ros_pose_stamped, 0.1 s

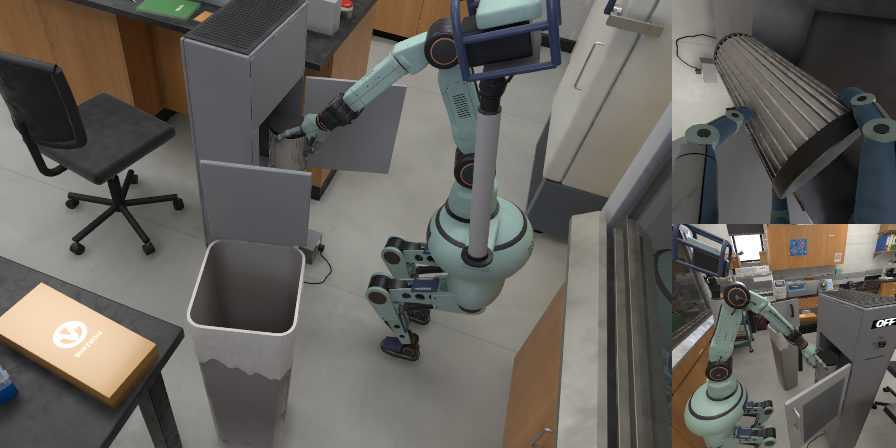R 530 0 822, 60 -22 -77, 73 -26 64, 118, tips 0 -50 151, 73 32 146, -65 28 150. Camera 21 1307 1869, 18 -68 -71, -93 -35 10
pose: {position: {x: 0.5303, y: 0.0000, z: 0.8222}, orientation: {x: 0.770, y: 0.542, z: 0.191, w: 0.279}}
gripper: {position: 0.1177}
thumb: {thumb_x: 0.0000, thumb_y: -0.0503, thumb_z: 0.1508}
index: {index_x: 0.0731, index_y: 0.0325, index_z: 0.1456}
middle: {middle_x: -0.0646, middle_y: 0.0278, middle_z: 0.1498}

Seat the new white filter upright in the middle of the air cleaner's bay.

pose: {position: {x: 0.5739, y: -0.0001, z: 0.8243}, orientation: {x: 0.768, y: 0.541, z: 0.195, w: 0.282}}
gripper: {position: 0.1026}
thumb: {thumb_x: -0.0010, thumb_y: -0.0503, thumb_z: 0.1508}
index: {index_x: 0.0340, index_y: 0.0275, index_z: 0.1506}
middle: {middle_x: -0.0227, middle_y: 0.0273, middle_z: 0.1508}
